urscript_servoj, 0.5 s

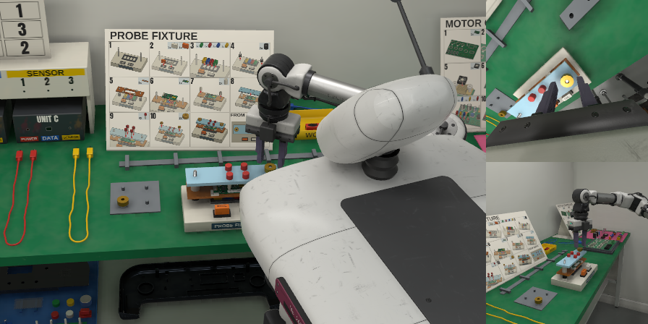R joints 67 111 -78 108 -67 94 87, 682 -64 130, 0 0 -100, -67 -74 0, 38. Torso joints 500. Camera -642 568 1205, 74 -32 -60, -37 -93 3
servoj([1.1622, 1.9314, -1.3654, 1.8916, -1.1641, 1.6416, 1.5185])
rq_move(167)
set_torso([0.500])

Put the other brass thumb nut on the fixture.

servoj([1.0456, 1.9408, -1.3291, 1.8256, -1.1492, 1.6957, 1.2996])
